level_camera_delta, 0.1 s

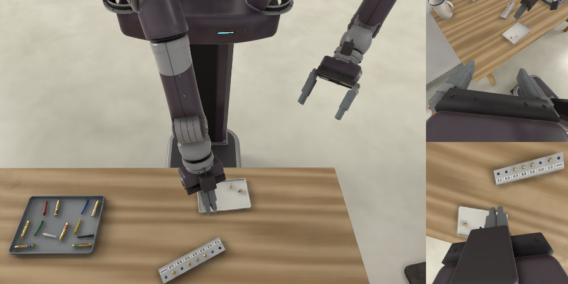R -1 666 292, 19 90 -39, -90 0 -43, 6. L 287 544 514, -43 65 -63, -72 17 67, 94. Camera 720, 1 81 59, 100 -1 0

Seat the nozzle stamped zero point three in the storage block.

R503495471500502500494 L500500500500500500500
